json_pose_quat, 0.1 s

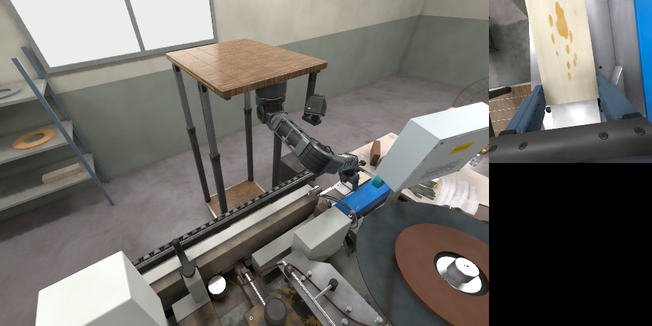R 668 301 49, 0 34 -94, 100 0 0, 71. Camera 1133 -638 985, -67 38 -64, 53 85 -5
{"arm": {"position": [0.668, 0.301, 0.049], "rotation": [0.122, -0.695, -0.697, -0.124], "gripper": 0.071}}

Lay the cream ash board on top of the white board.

{"arm": {"position": [0.668, 0.300, 0.046], "rotation": [0.119, -0.696, -0.698, -0.123], "gripper": 0.084}}
